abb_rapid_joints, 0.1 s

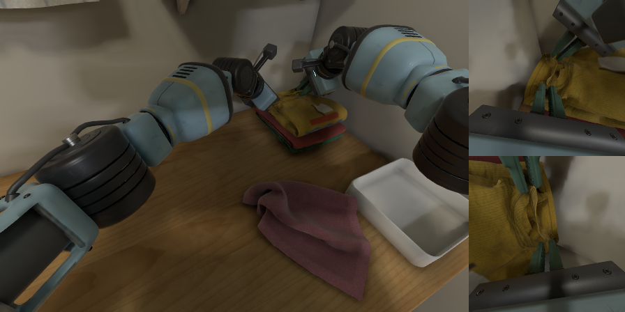R joints 126 9 -98 20 -76 52 -105, 840 -206 73, 57 19 -80, 72 34 60, 9. L joints 115 -11 -68 26 75 -39 -34, 792 -110 78, 60 -55 -58, -79 -53 -32, 8. Torso joints 301. Base. Head 0 45. Camera 227 0 404, 71 0 -71, 0 -100 0
T_ROB_R: MoveAbsJ [125.6,8.9,-98.2,19.8,-75.8,52.5,-105.4], vmax, fine, tool0;
T_ROB_R: g_MoveTo 9.4;
T_ROB_L: MoveAbsJ [115.3,-11.3,-68.2,26.1,74.6,-38.6,-34.3], vmax, fine, tool0;
T_ROB_L: g_MoveTo 8.2;
Set_torso [301.0];
Set_base [0.0,0.0,0.0];
Set_head [-0.1,45.0];

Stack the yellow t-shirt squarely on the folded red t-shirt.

T_ROB_R: MoveAbsJ [125.2,7.4,-97.5,16.6,-75.0,52.9,-107.7], vmax, fine, tool0;
T_ROB_R: g_MoveTo 4.4;
T_ROB_L: g_MoveTo 3.2;
Set_head [-0.1,44.9];
